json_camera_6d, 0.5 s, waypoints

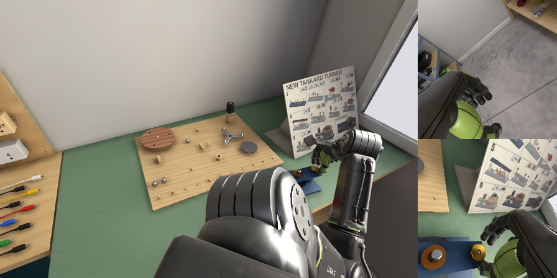R 367 92 685, 0 76 65, 25 -63 73, 30, tips 9 25 124, 24 70 125, 7 69 125, -10 41 61, -22 40 55. L -374 568 -195, -1 77 64, 91 -27 33, 41, tips 15 -19 124, 21 -75 125, 4 -75 125, -13 -75 121, -28 -76 109. Base. Head -70 40. Camera 594, 0 -77 -64
{"right": {"position": [0.367, 0.092, 0.685], "rotation": [-0.967, -0.165, 0.192, 0.253, -0.631, 0.733], "gripper": 0.030, "thumb": [0.009, 0.025, 0.124], "index": [0.024, 0.070, 0.125], "middle": [0.007, 0.069, 0.125], "ring": [-0.010, 0.041, 0.061], "little": [-0.022, 0.040, 0.055]}, "left": {"position": [-0.374, 0.568, -0.195], "rotation": [-0.421, -0.582, 0.696, 0.907, -0.266, 0.327], "gripper": 0.041, "thumb": [0.015, -0.019, 0.124], "index": [0.021, -0.075, 0.125], "middle": [0.004, -0.075, 0.125], "ring": [-0.013, -0.075, 0.121], "little": [-0.028, -0.076, 0.109]}, "base": [0.000, 0.000, 0.000], "head": [-1.220, 0.698]}

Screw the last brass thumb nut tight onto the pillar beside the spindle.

{"right": {"position": [0.357, 0.096, 0.680], "rotation": [-0.967, -0.165, 0.192, 0.253, -0.631, 0.733], "gripper": 0.032, "thumb": [0.015, 0.023, 0.124], "index": [0.024, 0.069, 0.125], "middle": [0.007, 0.070, 0.125], "ring": [-0.010, 0.041, 0.063], "little": [-0.022, 0.040, 0.057]}, "left": {"position": [-0.375, 0.569, -0.195], "rotation": [-0.421, -0.582, 0.696, 0.907, -0.265, 0.327], "gripper": 0.040, "thumb": [0.015, -0.019, 0.124], "index": [0.021, -0.075, 0.125], "middle": [0.004, -0.075, 0.125], "ring": [-0.012, -0.075, 0.121], "little": [-0.028, -0.077, 0.109]}, "base": [0.000, 0.000, 0.000], "head": [-1.219, 0.698]}
